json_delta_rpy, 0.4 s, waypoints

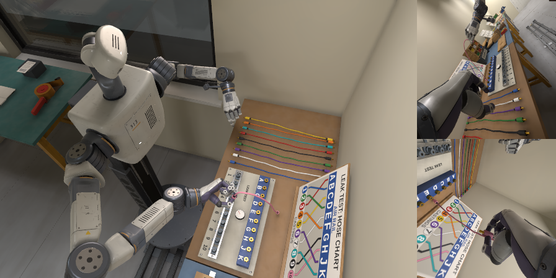R 530 -74 288, 96 7 -27, -7 100 0, 0, tips 14 37 103, 18 58 109, 6 46 63, -10 44 56, -22 42 51. L 338 326 180, 35 -19 -92, -38 87 -32, 16, tips 14 -25 125, 15 -68 126, 6 -44 74, -10 -40 66, -22 -39 60. Base. Camera 682 -436 1203, -32 49 -81, 89 44 -8

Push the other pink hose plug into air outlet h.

{"right": {"position": {"x": 0.0, "y": -0.1, "z": 0.2}, "thumb": {"thumb_x": 2.7, "thumb_y": 9.8, "thumb_z": -4.7}, "index": {"index_x": 2.7, "index_y": -12.9, "index_z": -8.6}, "middle": {"middle_x": 0.0, "middle_y": 0.0, "middle_z": 0.1}, "ring": {"ring_x": -0.1, "ring_y": 0.0, "ring_z": 0.1}, "little": {"little_x": 0.5, "little_y": 0.0, "little_z": 0.0}}, "left": {"position": {"x": 0.0, "y": 0.0, "z": 0.1}, "thumb": {"thumb_x": 0.1, "thumb_y": 0.0, "thumb_z": 0.0}, "index": {"index_x": -0.2, "index_y": -0.4, "index_z": 0.0}, "middle": {"middle_x": -0.1, "middle_y": 0.1, "middle_z": 0.0}, "ring": {"ring_x": 0.0, "ring_y": 0.0, "ring_z": 0.1}, "little": {"little_x": 0.2, "little_y": 0.0, "little_z": 0.1}}, "base": {"forward": 0.0, "left": 0.0, "turn_left": 2.0}}
